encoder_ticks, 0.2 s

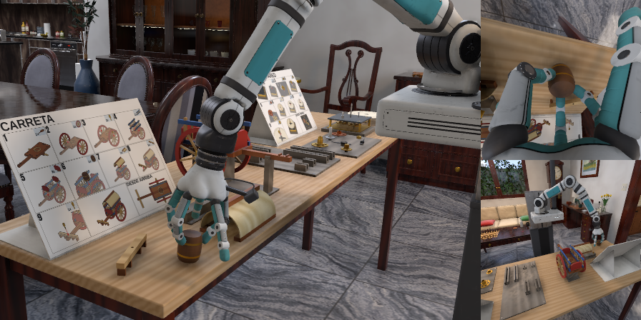R joints -53 53 93 -3 20 7, 442 495 853, 16 18 -97, 65 72 24, 41, tips 0 -28 145, 107 -35 134, 18 23 146, -17 23 145, -107 -35 134. Torso joints 764. Base. Camera -82 1272 1276, 46 -85 -27, -88 -48 3
1450,2650,3109,2018,2276,2127,41,0,-28,145,107,-35,134,18,23,146,-17,23,145,-107,-35,134,764,0,0,2048

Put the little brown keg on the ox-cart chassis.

1460,2614,3134,2024,2282,2122,26,0,-14,139,101,-33,139,9,12,140,-10,14,140,-101,-33,139,764,0,0,2048
